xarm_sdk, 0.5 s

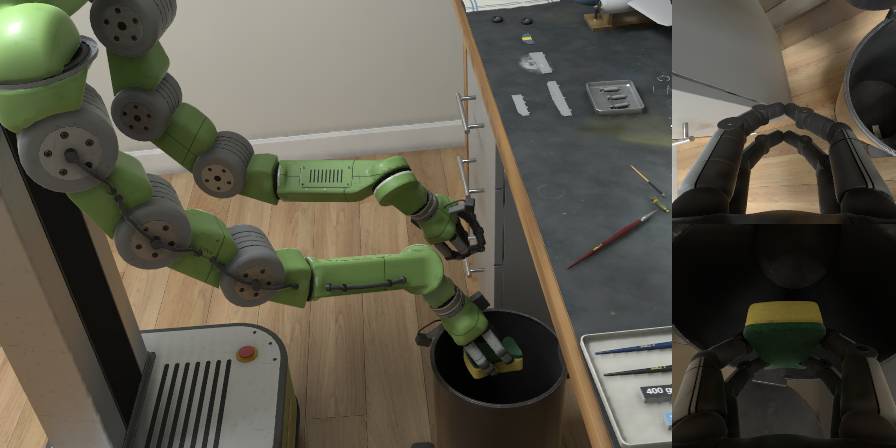R 632 -19 349, 50 1 -87, -21 97 -11, 44, tips 18 -29 146, 18 30 146, -18 28 146, -18 -27 146. L 621 188 439, 58 19 -79, -22 -90 -37, 0, tips 18 7 146, 18 -6 146, -18 -6 146, -18 6 146. Camera 467 -1030 1409, -7 81 -59, 99 0 -11
right.set_servo_cartesian([632.3, -18.8, 348.8, -172.7, 29.2, -164.0])
right.set_gripper_position(295)
right.move_thumb(18.4, -29.4, 146.4)
right.move_index(18.4, 30.4, 146.5)
right.move_middle(-18.4, 27.9, 146.2)
right.move_ring(-18.4, -27.1, 146.1)
left.set_servo_cartesian([621.0, 188.4, 439.1, -154.7, -28.8, -26.5])
left.set_gripper_position(0)
left.move_thumb(18.4, 6.8, 145.8)
left.move_index(18.4, -6.2, 146.1)
left.move_middle(-18.4, -6.5, 145.9)
left.move_ring(-18.4, 6.5, 145.9)

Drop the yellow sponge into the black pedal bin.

right.set_servo_cartesian([632.5, -19.6, 349.8, -172.7, 29.2, -163.9])
right.set_gripper_position(609)
right.move_thumb(18.4, -56.1, 146.7)
right.move_index(18.4, 55.9, 146.9)
right.move_middle(-18.4, 56.5, 146.6)
right.move_ring(-18.4, -56.2, 146.4)
left.set_servo_cartesian([620.8, 188.3, 439.3, -154.7, -28.8, -26.6])
left.move_thumb(18.4, 4.6, 144.8)
left.move_index(18.4, -3.1, 144.1)
left.move_middle(-18.4, -2.5, 144.4)
left.move_ring(-18.4, 2.9, 145.0)
